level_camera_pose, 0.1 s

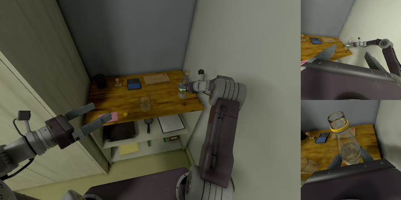R 229 585 695, -32 58 74, 92 0 40, 60. L -183 363 288, 67 16 72, 73 -29 -62, 110. Camera 1517, 0 73 69, 100 0 0
R557646424468558574592500540060 L454591322567516572573471438110

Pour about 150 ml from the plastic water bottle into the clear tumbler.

R553647420464561571590504542051
